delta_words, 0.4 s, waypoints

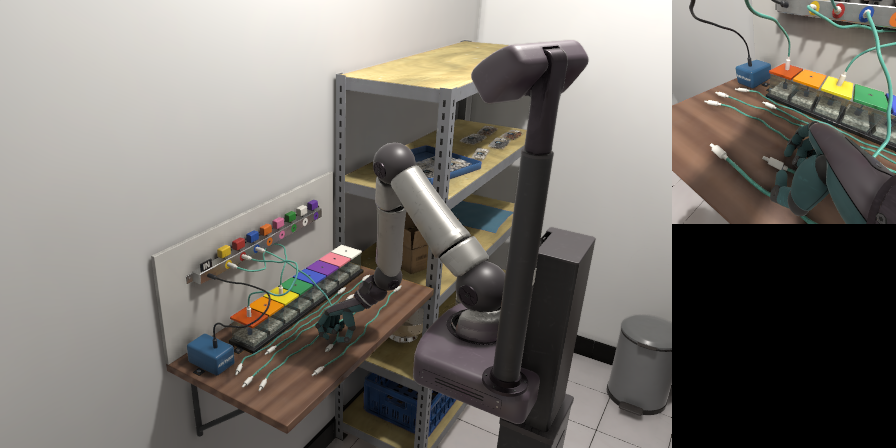R -7 974 1380, -19 87 -45, -92 0 40, 11, tips 17 29 107, 18 65 108, 7 44 74, -10 40 66, -21 39 60. Base. Camera 1854, 0 41 91, 100 0 0

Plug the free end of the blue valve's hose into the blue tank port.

R left 13 down 25 near 9 tipnear 1 cw 3 tipleft 1 close 1t500500500m500500500r500500500l501500499 B500501500
